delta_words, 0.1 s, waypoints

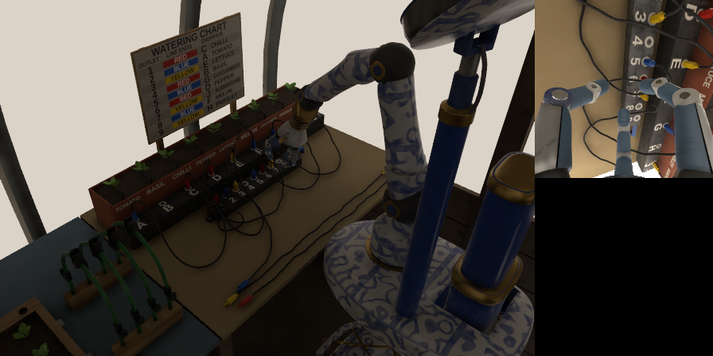R 29 893 1237, -33 93 14, -34 -25 91, 44, tips 0 -30 146, 26 16 147, -26 15 147. Base. Camera 1037, -1 62 79, 100 1 0

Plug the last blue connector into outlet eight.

R left 21 down 15 near 113 tipnear 22 cw 16 tipleft 2 open 1t500501500i500500500m499501500 B500500500
